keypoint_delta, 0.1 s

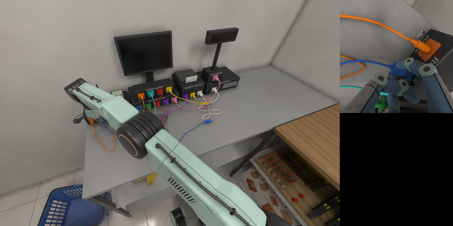R -372 561 472, -7 97 22, -36 -23 91, 22, tips 0 29 102, 14 0 144, -14 0 144. Base. Head -21 47. Camera 603, 0 73 68, 100 0 0

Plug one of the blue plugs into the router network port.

R500501500493495520503500493t500500500i476497486m524498487 B500500500
